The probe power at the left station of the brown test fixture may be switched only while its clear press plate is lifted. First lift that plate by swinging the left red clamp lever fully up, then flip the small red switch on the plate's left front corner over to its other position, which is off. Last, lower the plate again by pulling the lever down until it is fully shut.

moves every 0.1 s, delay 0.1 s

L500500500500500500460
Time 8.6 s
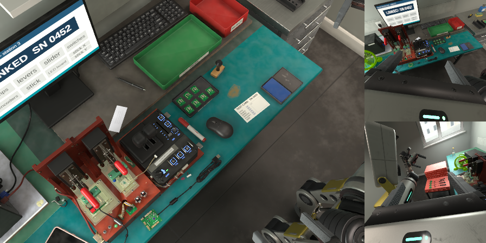C566 R598656375447509416417514554110e659716423 L546679275455552573589528535110e572715203

L494502501500500500460
L485505502500499499460
L473509503499498497460
L463512505498497496500
L456514506498496495500
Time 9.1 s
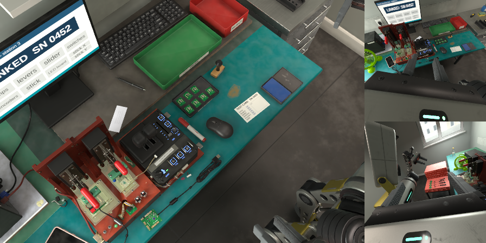C566 R599656375447509416417514554110e659716423 L538681276456554572590526536037e571715203

L452516506497495494500
L450517506497495493500
L449517506497494493500
L448517506497493493500e476482505
L449517506496493493500
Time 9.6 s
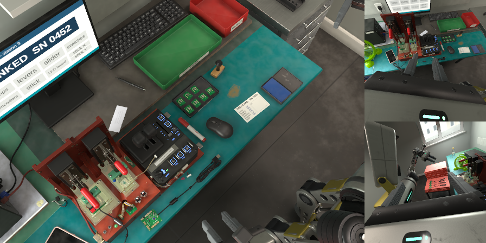C566 R598656375447509416417514554110e659716423 L512690280457563565589517543037e566708203

L449517506496492492500
L449517506496492492500
L449517506496492492500
L448517506496491493500
L448517506496491493500
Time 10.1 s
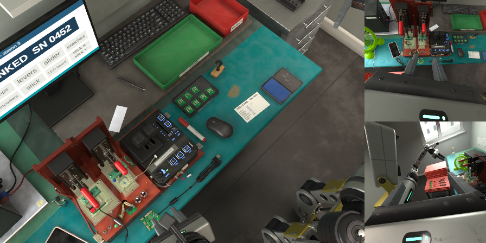C566 R598656375447509416417514554110e659716423 L485699283460574554584507553037e550699208

L449517507497492493500
L451518508497492494500
L452520508496493495500
L456522509497494496500
L462522509498494497500
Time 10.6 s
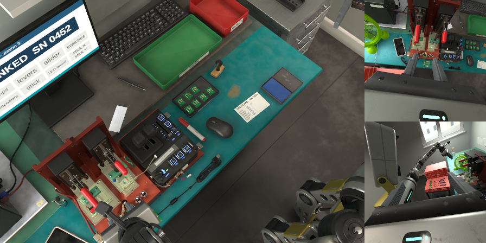C566 R598656375447509416417514554110e659716423 L459710287462582543577501564037e533695221

L471522509498495497500
L478520509498496498500
L484518508
L490514507500498500500
L495509504500499500500
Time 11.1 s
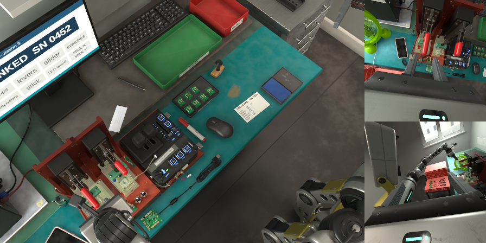C566 R598656375447509416417514554110e659716423 L446721291463585538572500569037e524695232

hold
hold
L500501501
L497507503
L494514506
L492518508
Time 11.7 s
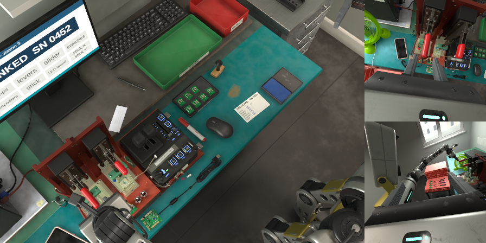C566 R599656375447509416417514554110e659716423 L445723293463585538572500569037e523696234

L491519508
L493516507
L495511505
L498506503
hold
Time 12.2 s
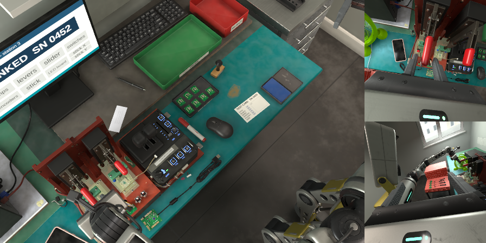C566 R598656375447509416417514554110e659716423 L441732296463585538572500569037e521697237

hold
hold
L500499500500500500463
hold
hold
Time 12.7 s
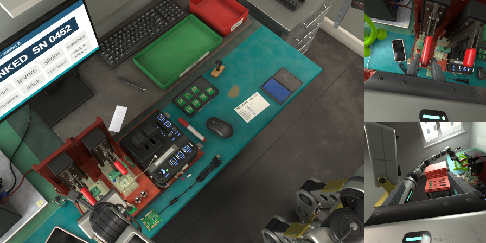C566 R598656375447509416417514554110e659716423 L440732296463585538572500570017e521697237

L501500501
L501497501501500500500
L501490501502500501500
L500481502504500503500
L498472503506500506500
L495467506508500508500e502494496
Re501500500 L492465510509500509500e502493497
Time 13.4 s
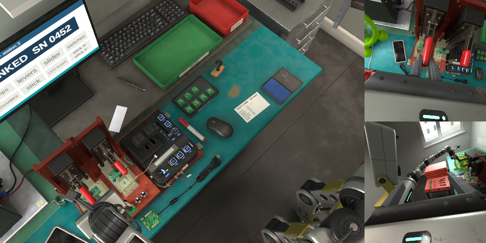C566 R598656375447510416417514554110e659716423 L440727297461583540572500570017e521697237

L488464514510500509500
L484466518509501509500
L480468521509500509500
L477471526510500510500
L474477529511500511500
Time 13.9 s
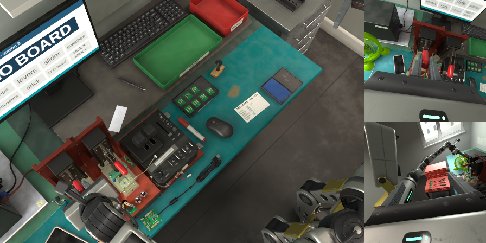C566 R598656375447509416417514554110e659716423 L434711303451572550572500570017e519694241

L471483531511500511500
L472491530510500510500
L473498529510501509500
L475503527509501509500
L478507524508500508500
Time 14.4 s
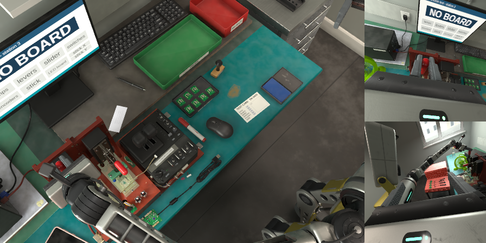C566 R598656375447510416417514554110e659716423 L420704317442555560572500569017e514694254

L482510520506500506500
L486510516505500505500
L491507511
L496504506
hold
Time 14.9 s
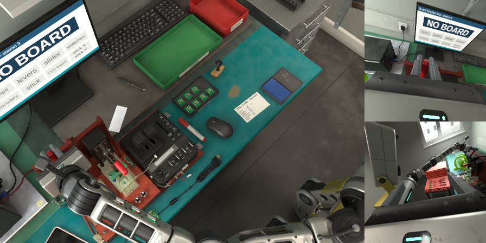C566 R599656375447509416417514554110e660716423 L413708325438545564572500570017e512697263

hold
L497503505501500501519
hold
hold
L499502500500500500500
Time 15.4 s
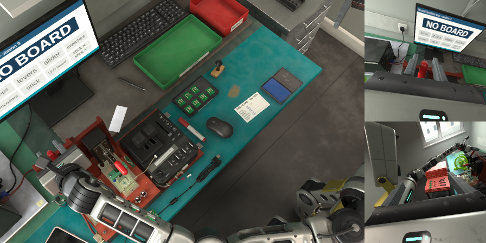C566 R598656375447509416417514554110e660716423 L412708327437544565572500570036e512697264

L504499494500500499500
L509499488499499498500
L516499479498497497500
L524498472497496495500
L529500465496494492500
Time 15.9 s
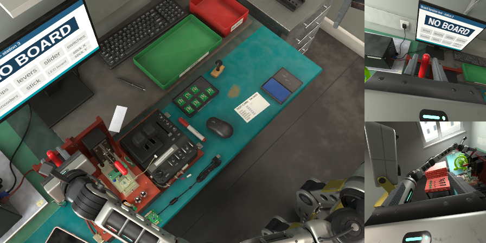C566 R598656375447509416417514554110e659716423 L417708320437547562570499572036e514698256

L531504461495493490500
L529513461494491489500
L525525463493490488500
L518537468493490488500
L510546476493489488500
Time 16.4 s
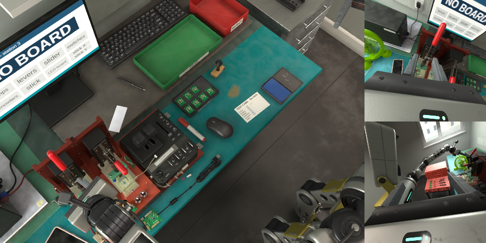C566 R599656375447509416417514554110e659716423 L431715300439564546557495582036e522696236

L503551483493489489500
L499552487493489490500
L498550490493490491500
L498545493494491493500
L498539496496493494500e492503512
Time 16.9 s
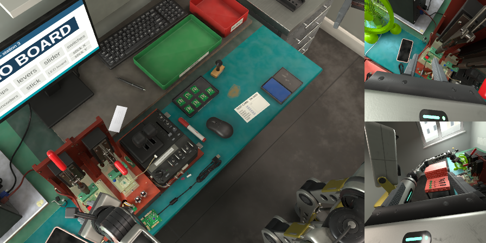C566 R598656375447509416417514554110e659716423 L432742292445579526539497592036e522699236

L497533499497495496500
L497526501498496498500
L499522501498497498500
L499513501
L499505500
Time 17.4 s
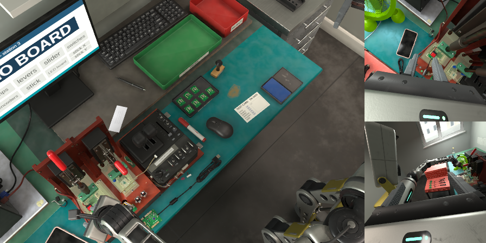C566 R598656375447509416417514554110e659716423 L431757292448584517531500595036e519701241

hold
hold
L494503504
L488506507
L485509509
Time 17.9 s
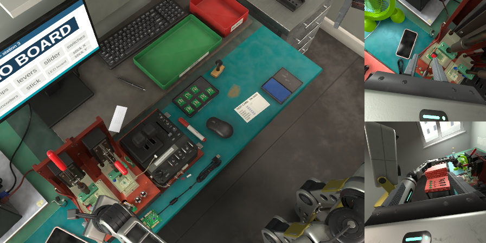C566 R599656375447509416417514554110e659716423 L429758293448584517531500595036e518702243

L486511508
L491511506
L495508504
L496505503
L497504503
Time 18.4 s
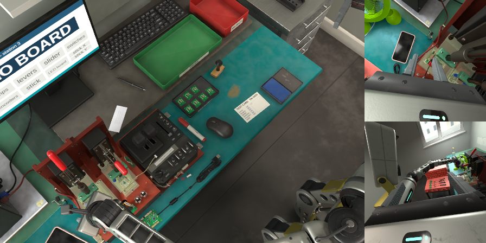C566 R598656375447509416417514554110e659716423 L424763296448584517531500595036e515705252

L498503502
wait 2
L500501500
L500500500
L502493498
L504484496
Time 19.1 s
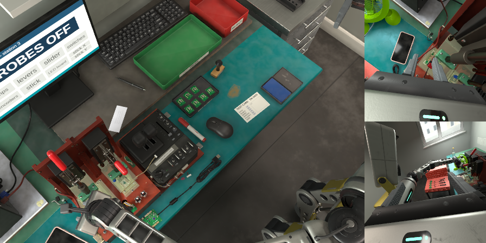C566 R599656375447509416417514554110e659716423 L423764297448584517531500595036e515706254

L506471494501503502500
L507462495503505504500
L508455498505508506500
L509451503506510508500
L509449506507511509500
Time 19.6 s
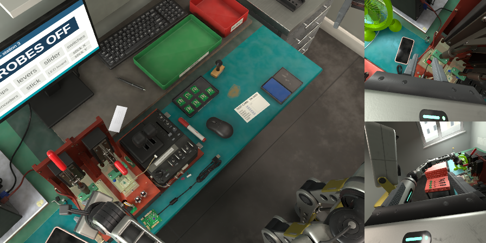C566 R598656375447509416417514554110e659716423 L427748295445580524538498593036e518701243

L508449508507512510500
L508449510508512510500
L507450512508511511500
L502451516507511511500
L495455522507511511500
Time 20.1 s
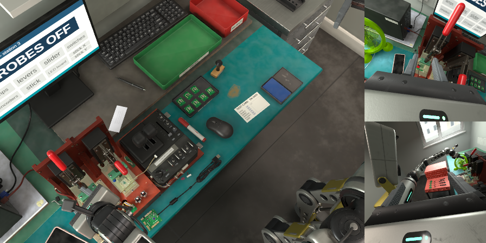C566 R598656375447509416417514554110e659716423 L431720299439564546557495582036e523697233

L484467531506510511500
L475481535505508510500
L472494534505506508500e483501534
L474502529504504506500e486501533
L477504524502502504500
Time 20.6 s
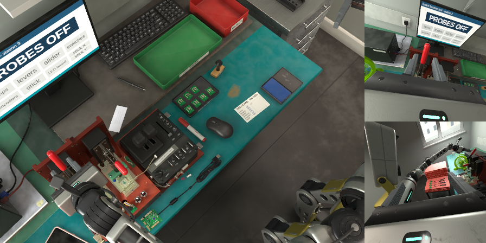C566 R598656375447509416417514554110e660716423 L422705315438547563571499571036e517697245

L480505520
L485504515
L490504510
L495502505
L498501502
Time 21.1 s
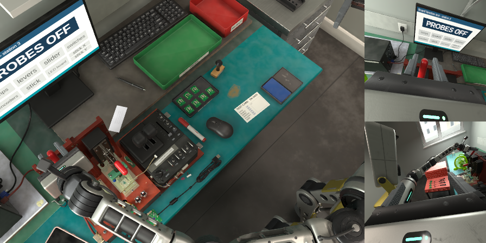C566 R598656375447509416417514554110e660716423 L413707325438544565572500569036e513697261

hold
hold
L500500499500500500464
hold
hold
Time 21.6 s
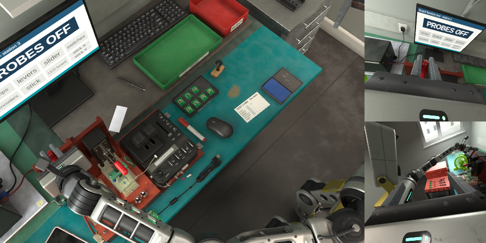C566 R598656375447509416417514554110e659716423 L412708325437544565572500570017e512697262

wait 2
L505497497499500498500
L509494492497500497500
L515491486495500495500
L519491482494500494500
L523494478493500493500
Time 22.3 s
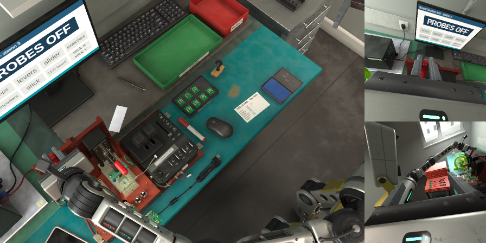C566 R598656375447509416417514554110e659716423 L416705321439549563572500570017e513695258

L525497476492500492500
L528503473492500492500
L529509472491500491500
L529516472490501490500
L527522474490500490500
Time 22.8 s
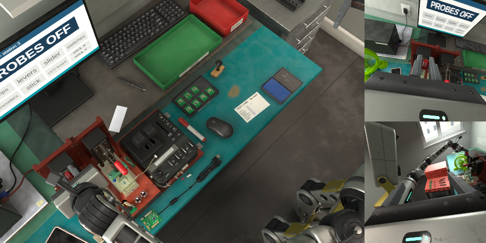C566 R598656375447509416417514554110e659716423 L428706309446563556572500570017e517694245

L525528476490500490500
L522533479490500490500
L517535484491501490500
L513536488490500490500
L509536492491500491500
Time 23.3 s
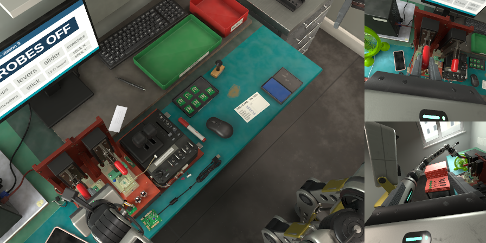C566 R599656375447509416417514554110e659716423 L438720298455576546572500570017e522695236

L506534495492500492500
L503527498494500493500
L502521499495500495500
L501516500
L501511500
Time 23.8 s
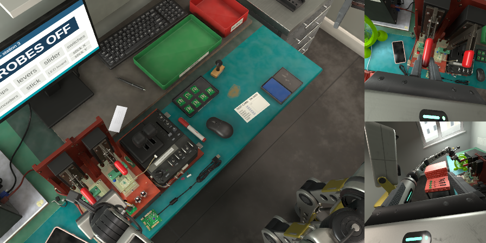C566 R599656375447509416417514554110e659716423 L440731297461583540572500570017e521697237

L501511500
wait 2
L501511500498500498538
hold
L499504501499500499500
hold
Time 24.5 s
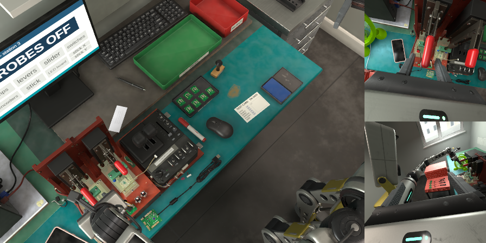C566 R598656375447509416417514554110e660716423 L440734297463584539572500570055e521697237

L502494498
L505487494
L511478489
L517470485
L521468482
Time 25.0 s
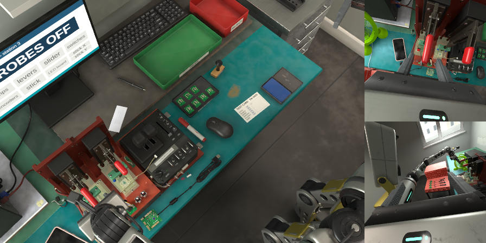C566 R598656375447509416417514554110e659716423 L443729294463585538572500570055e522696235

L524471482
L525475482
L524479484
L521484486
L518487489
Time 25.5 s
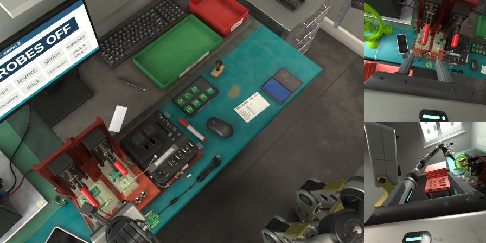C566 R598656375447509416417514554110e659716423 L455714285463585538572500570055e530695225

L512491492
L505496496
hold
hold
hold
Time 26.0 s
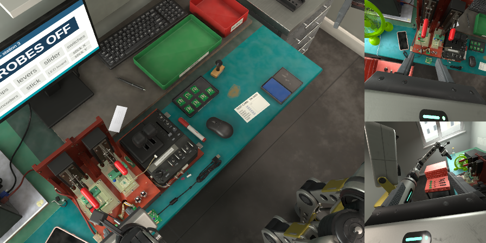C566 R598656375447509416417514554110e659716423 L460710281463585538572500570055e533694221

hold
hold
hold
hold
hold
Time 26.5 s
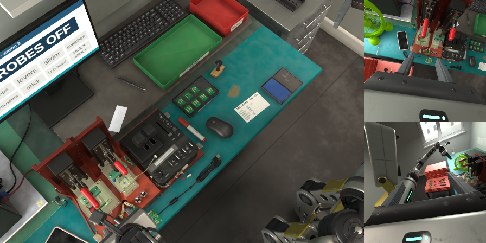C566 R598656375447509416417514554110e659716423 L460710281463585538572500570055e533694222

hold
hold
hold
hold
hold
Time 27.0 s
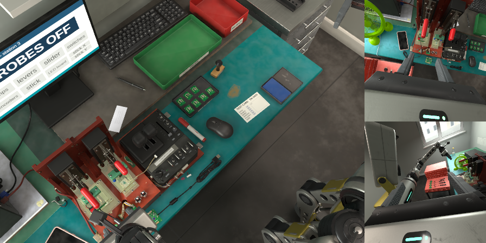C566 R598656375447509416417514554110e659716423 L460710281463585538572500570055e533694222

done
